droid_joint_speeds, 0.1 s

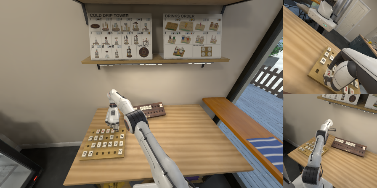R joints -27 67 40 -34 136 156, 588 323 71, -1 1 -100, -100 0 1, 17, tips 21 40 176, 21 94 178, 10 62 94, -14 58 83, -30 58 75. Torso joints 520. Base. Camera 31 152 805, 82 -6 -57, -7 -100 0

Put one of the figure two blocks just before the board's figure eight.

[0.30, -0.48, 0.53, 0.28, -0.13, -1.18, 0.99, 0.000, 0.000, 0.000, 0.000, 0.000, 0.000, 0.000, 0.000, 0.000, 0.000, 0.000, 0.000, 0.000, 0.000, 0.000, -0.001, 0.000, 0.000, 0.00]
